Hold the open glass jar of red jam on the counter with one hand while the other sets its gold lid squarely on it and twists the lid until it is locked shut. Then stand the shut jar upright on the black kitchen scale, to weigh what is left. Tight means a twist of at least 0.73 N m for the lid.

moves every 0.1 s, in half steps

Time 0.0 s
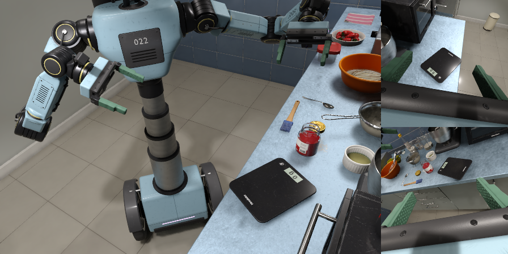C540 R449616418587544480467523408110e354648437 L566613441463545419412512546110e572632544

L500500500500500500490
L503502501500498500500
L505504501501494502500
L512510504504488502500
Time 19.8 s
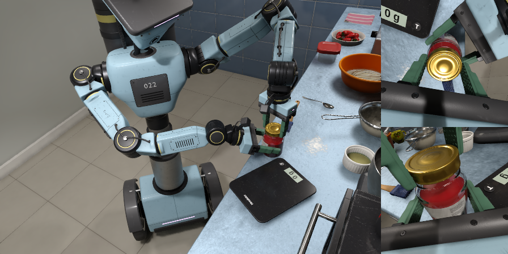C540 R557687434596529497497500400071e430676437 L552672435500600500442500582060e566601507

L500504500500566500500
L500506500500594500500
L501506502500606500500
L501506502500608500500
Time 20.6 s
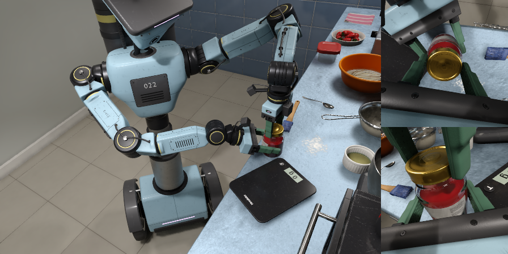C540 R557687434596529497497500400071e430676437 L552672436500600500572500570060e571609507

L501506502500608500500e512524500
L503506501500610500500
L502506499500610500500
L502506499498608501500
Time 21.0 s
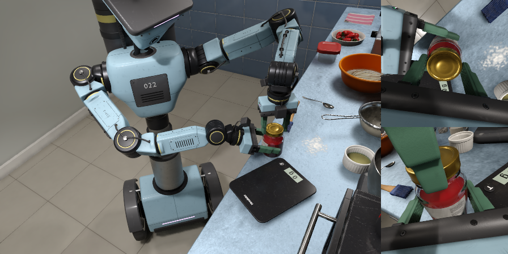C540 R557687434596529497497500400071e430676437 L553672436500600501600500496060e573613507

L502506499498608501500
L502506499500608500500
L502506499498610501500
L502506499498610501500e509520499
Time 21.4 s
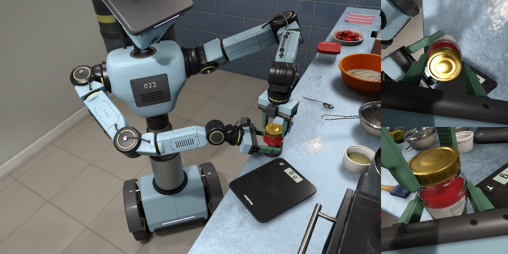C540 R557687434596529497497500400071e430676437 L553672436500600500567500426060e574615507

L500506500500608500500
L500506500500608500500
L500506500498608501500
L499506498498610501500
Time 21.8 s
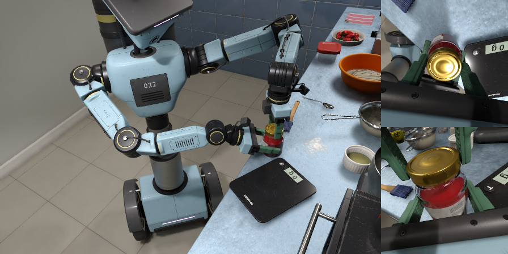C540 R557687434596529497497500400071e430675437 L553672435501600500494500400060e575617506

R500500500 L499506498500610500500
R498500501 L499506498500606500500e505516497
R499500503 L499506498498590501500
R499500505 L500506500498574501500
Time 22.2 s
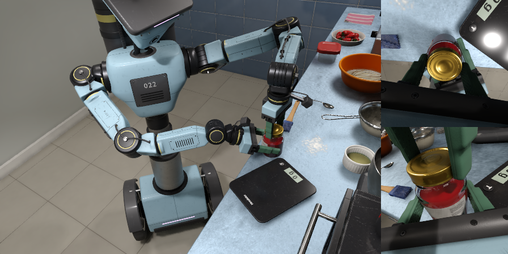C540 R557687434595529494494500400071e430677438 L553672435501600500429501429060e575619506

L501504502501548502500
L499504503501524502500
hold
hold
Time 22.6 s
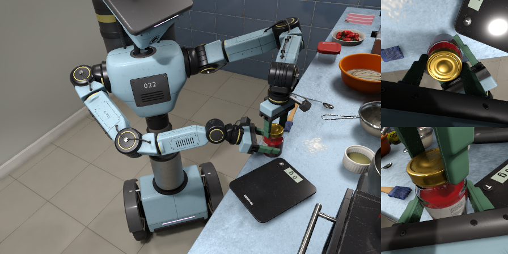C540 R557687434595529493493500400071e430678438 L553672435500600500418500443060e575619506

R499500505500492500533
hold
L501502502
hold
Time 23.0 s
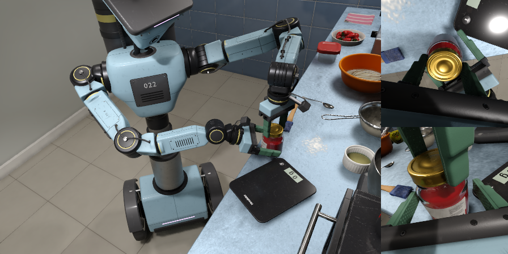C540 R556687435595530496496500400104e429676437 L553672435500600500416500446059e575620506

hold
hold
hold
hold
R494500501
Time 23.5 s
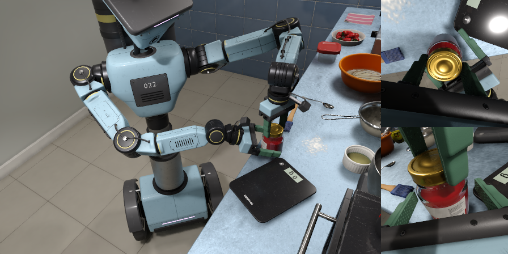C540 R556687435596529497497500400104e429676437 L553672435500600500416500446059e575620506

R480498502 L500500500
R460492503 L501494497
R439488504e445520475 L499480494
R426486505501500502500e435514469 L494464483499498498500
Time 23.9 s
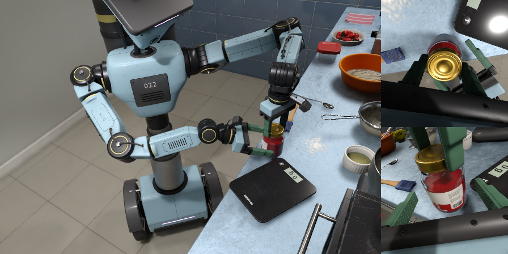C540 R548685435595530497496500400104e422679433 L553671435500600500416500446059e575619505

R422484502500498504500 L488452468499496498500
R419482497500496512500 L483454448500494500500
R417482489500492519500 L476468426500492500500
R416480485500490523500 L472482410500490500500
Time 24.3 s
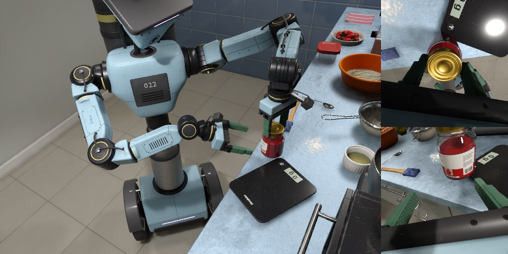C540 R531682434593537499499500400104e407677425 L550663424500600500419500442059e569612495

R415480483501492525500 L469490402500488500500
R428482485502492522500 L471494401497488499500
R447486490501494518500 L470498404497490499500
R469492495500496512500 L474506418497492499500
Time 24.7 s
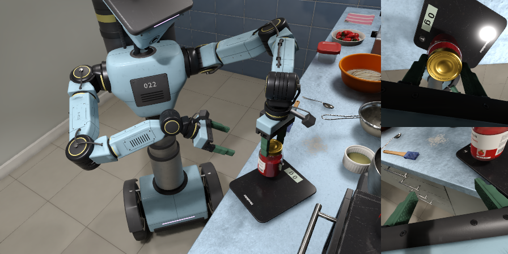C540 R515678431586551504504501400104e396666419 L543662403500600500424500435059e556609475

R487496498 L480516435500494500500e459526439
L488524456500496500500e480540456
L495526475e496538474
L498518489e503524489
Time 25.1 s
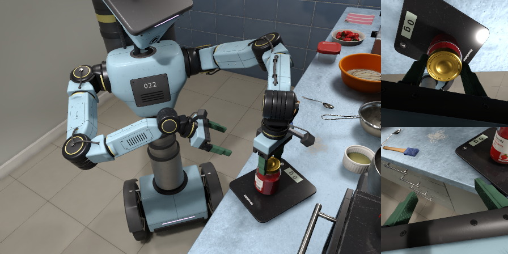C540 R514677430585553505505501400104e395665418 L540667392500600500426500433059e551616465

L499510498500498500500
L500506500
L500506500500500500500
hold
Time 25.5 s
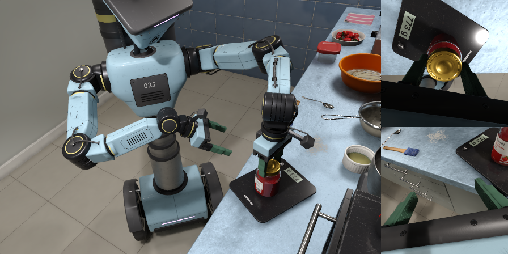C540 R514677431585553505505501400104e395665418 L540667391500600500426500432059e551617465

hold
L500506500500500500529
L500502500
hold
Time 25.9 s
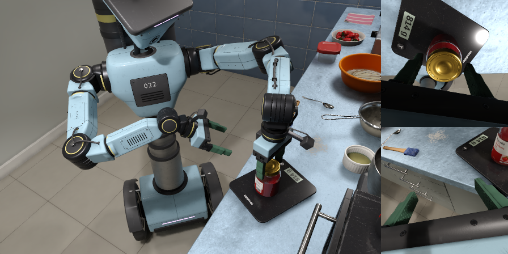C540 R514677431585553505505501400104e395665418 L540668391500600500426500432082e551617465

L500496500
L498486501
L499472503497500499500
L497456514492500498500e514484524
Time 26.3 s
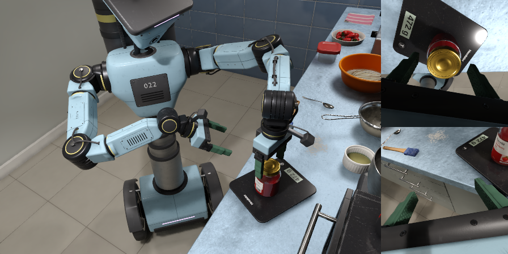C540 R514677431585553505505501400104e395665418 L540665392501600499426500432088e551616465

Re499494498 L494446525485500495500
L490448538477500493500
L485452549469500491500
L484458551466500490500
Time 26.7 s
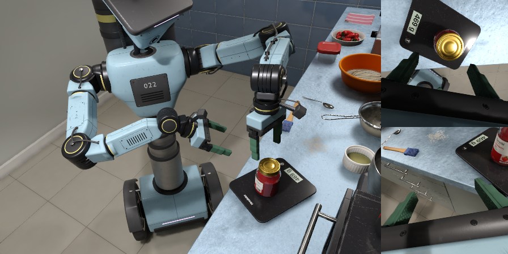C540 R514677431585553505505501400104e395664418 L538654399506598482426492433088e559610478

L485462549470500492500
L488472538478500495500
L493482523486500497500
L497492511
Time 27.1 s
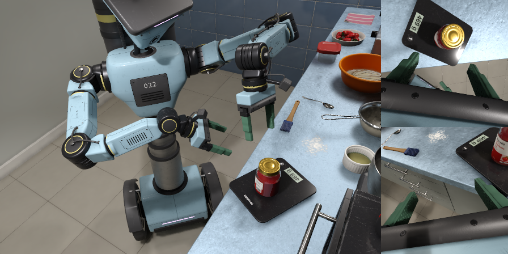C540 R514677431585553505505501400104e395664418 L535647407511593465426484435088e565608491

L499498503499500498500
hold
hold
hold
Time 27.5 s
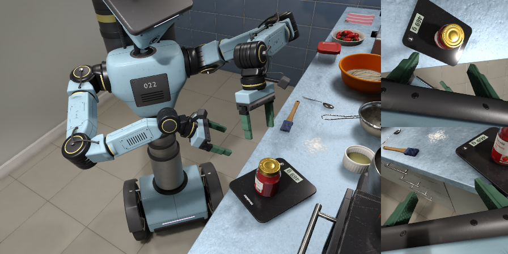C540 R514677431585553505505501400104e395664418 L535647408512593464425484435088e565608491

hold
hold
hold
hold
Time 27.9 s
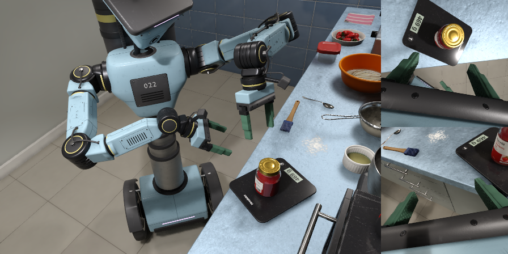C540 R514677431585553505505501400104e395664418 L535647408512593464425484435088e565608491

hold
hold
hold
hold
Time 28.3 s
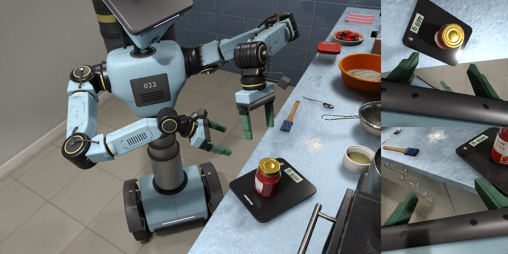C540 R514677431585553505505501400104e395664418 L535647408511593464425484435088e565608491

done
